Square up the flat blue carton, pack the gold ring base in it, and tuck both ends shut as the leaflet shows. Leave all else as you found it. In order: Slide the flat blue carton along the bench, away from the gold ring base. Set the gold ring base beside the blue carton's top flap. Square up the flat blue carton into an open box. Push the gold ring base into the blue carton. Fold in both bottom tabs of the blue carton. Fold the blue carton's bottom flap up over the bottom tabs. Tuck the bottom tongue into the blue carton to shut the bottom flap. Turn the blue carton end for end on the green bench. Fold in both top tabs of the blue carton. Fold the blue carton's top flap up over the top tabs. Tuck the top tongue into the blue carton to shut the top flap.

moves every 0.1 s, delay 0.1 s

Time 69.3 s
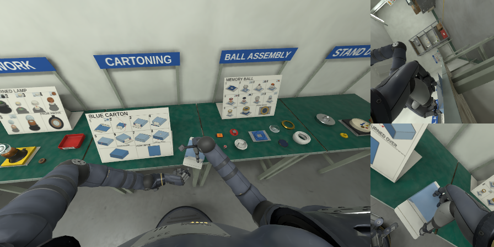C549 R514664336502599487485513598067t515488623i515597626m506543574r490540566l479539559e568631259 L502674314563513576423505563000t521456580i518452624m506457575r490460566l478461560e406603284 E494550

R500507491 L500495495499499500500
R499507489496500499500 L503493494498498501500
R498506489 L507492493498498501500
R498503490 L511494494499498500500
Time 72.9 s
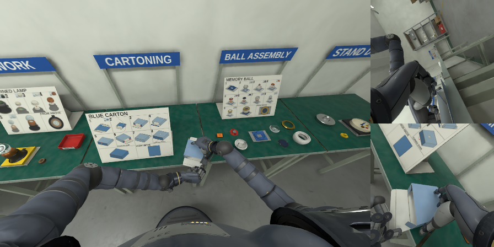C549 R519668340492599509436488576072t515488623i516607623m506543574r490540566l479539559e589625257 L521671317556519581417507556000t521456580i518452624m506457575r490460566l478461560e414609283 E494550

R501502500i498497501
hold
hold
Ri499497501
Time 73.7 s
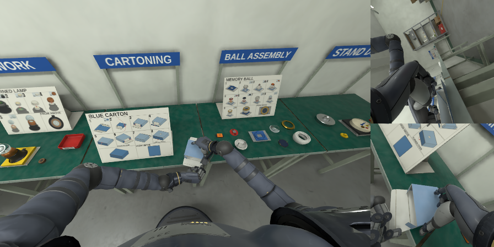C549 R518668340492599510436488576072t515488623i515605624m506543574r490540566l479539559e589625257 L521671317556519581417507556000t521456580i518452624m506457575r490460566l478461560e414609283 E494550

hold
hold
Ri500498501
hold
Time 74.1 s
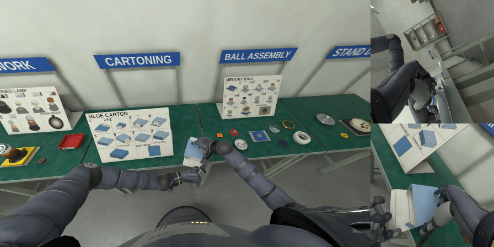C549 R518668340492599510436488576072t515488623i515606624m506543574r490540566l479539559e589625257 L521671317556519581417507556000t521456580i518452624m506457575r490460566l478461560e414609283 E494550

hold
hold
hold
R503503499
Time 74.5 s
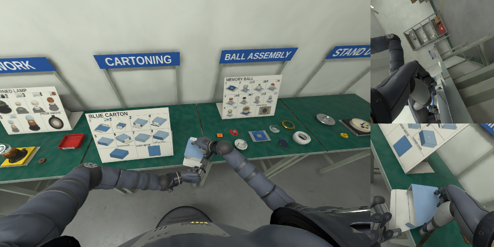C549 R518668340492599510436488576071t515488623i515605624m506543574r490540566l479539559e589625257 L521671317556519581417507556000t521456580i518452624m506457575r490460566l478461560e414609283 E494550

R505503498
hold
hold
R501503500i501499500
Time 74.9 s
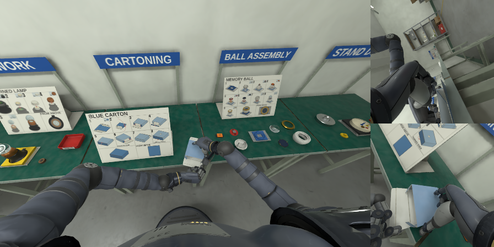C549 R519668340492599510436488576071t515488623i514604624m506543574r490540566l479539559e590625256 L521671317556519581417507556000t521456580i518452624m506457575r490460566l478461560e414609284 E494550

Ri501500500
hold
R499503500i501501500
R498503500i501501500
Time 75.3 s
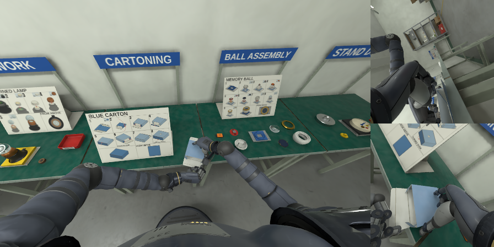C549 R520668340492599510436488576071t515488623i515604624m506543574r490540566l479539559e590625256 L521671317556519581417507556000t521456580i518452624m506457575r490460566l478461560e414609283 E494550

Ri501501500
Ri501500500
hold
hold
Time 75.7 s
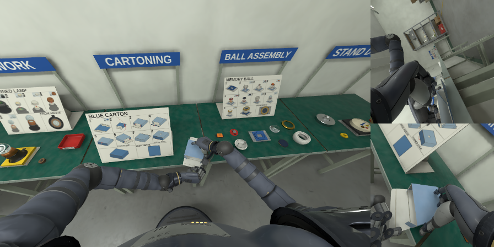C549 R519668340492599510436488576072t515488623i516606624m506543574r490540566l479539559e589625256 L521671317556519581417507556000t521456580i518452624m506457575r490460566l478461560e414609283 E494550

Ri500499500 L502502506
R502503499 L503502511
L502502513
L500502511
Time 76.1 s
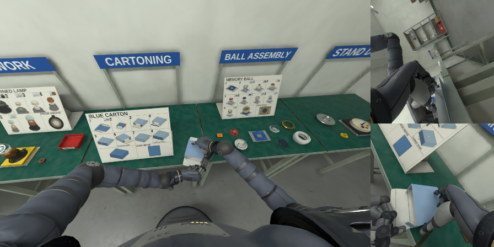C549 R519668340492599510436488576071t515488623i516604624m506543574r490540566l479539559e590625256 L521672320556519581417507556000t521456580i518452624m506457575r490460566l478461560e416608285 E494550

Ri500501500 L497502509
L496501507
L496500508
L498500510
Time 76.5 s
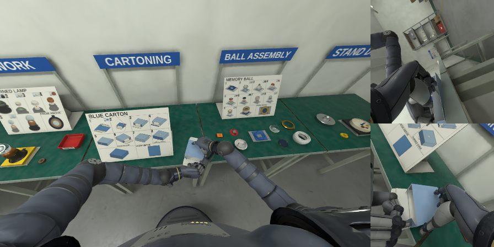C549 R519668340492599510436488576072t515488623i516606624m506543574r490540566l479539559e590625256 L520672323556519581417507556000t521456580i518452625m506457575r490460566l478461560e417608287 E494550

L500500511
Ri499499500 L502500510
L503500507
L502500505
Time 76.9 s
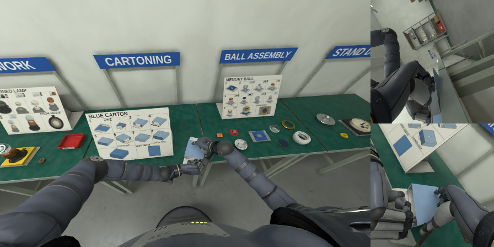C549 R519668340492599510436488576071t515488623i515605624m506543574r490540566l479539559e590625256 L520672327556519581417507556000t521456580i518452625m506457575r490460566l478461560e419606289 E494550

L501500502
Ri501500500 L500500499
L493500493
Ri501501499 L483500488
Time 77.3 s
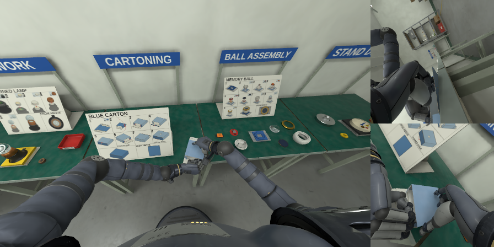C549 R519668340492599510436487576071t515488623i515604624m506543574r490540566l479539559e590625256 L520672327556519581417507556000t521456580i518452625m506457575r490460566l478461560e419606289 E494550

L467500487
Ri501502499 L455500490
L450500500
Ri501503499 L455500509500500500500
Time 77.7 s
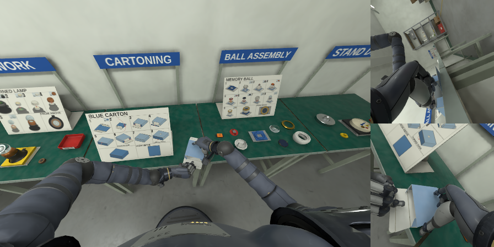C549 R519668340492599510436487576071t515488623i515604624m506543574r490540566l479539559e590625256 L503672323556519581417507556000t521456580i518452625m506457575r490460566l478461560e406602286 E494550

Ri501503498 L473500509
Ri501503498 L491500504
Ri500503498
hold
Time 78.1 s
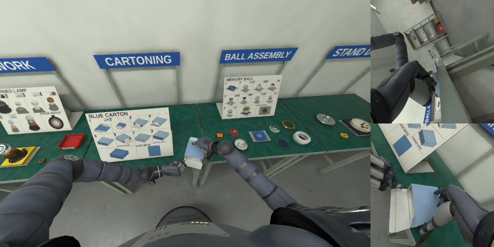C549 R519668340492599510436488576072t515488623i516606624m506543574r490540566l479539559e590625256 L495672325556519581417507556000t521456580i518452625m506457575r490460566l478461560e402599286 E494550

Ri500504498
hold
hold
Ri500503498
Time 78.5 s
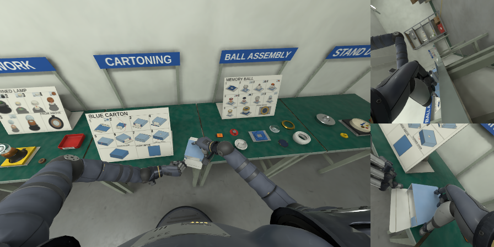C549 R519668340492599509436488576072t515488623i516607623m506543574r490540566l479539559e590625256 L496672325556519581417507556000t521456580i518452625m506457575r490460566l478461560e402599286 E494550

Ri500503498
hold
hold
hold
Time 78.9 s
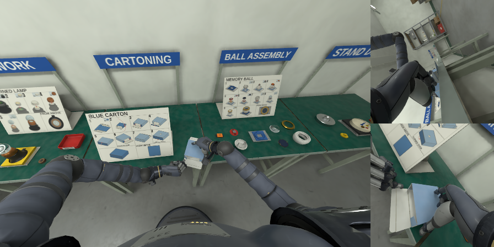C549 R519668340492599509436488576073t515488623i516608623m506543574r490540566l479539559e590625256 L496672325556519581417507556000t521456580i518452625m506457575r490460566l478461560e402599286 E494550

Ri499503498
hold
hold
hold
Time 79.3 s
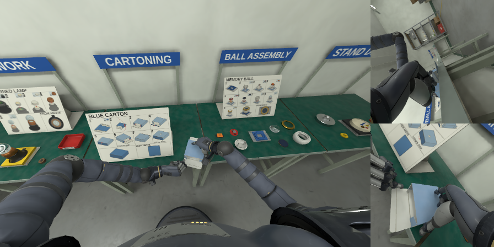C549 R519668340492599509436488576073t515488623i515608623m506543574r490540566l479539559e590625256 L496672325556519581417507556000t521456580i518452625m506457575r490460566l478461560e402599286 E494550

hold
hold
hold
hold
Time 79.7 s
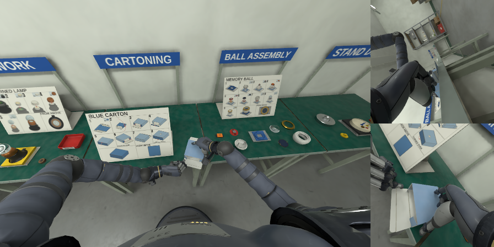C549 R519668340492599509436488576073t515488623i515608623m506543574r490540566l479539559e590625256 L496672325556519581417507556000t521456580i518452625m506457575r490460566l478461560e402599286 E494550

hold
hold
hold
hold
